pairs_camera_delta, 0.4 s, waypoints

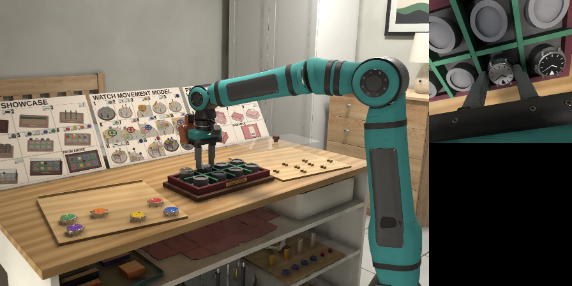R -32 70 1478, 0 97 23, -77 15 -62, 43. Base. Camera 485, 1 -97 -23

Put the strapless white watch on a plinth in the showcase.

position x=+0 y=+0 z=+0 grip=+15 | base forward=+0 left=+0 turn_left=+0.0
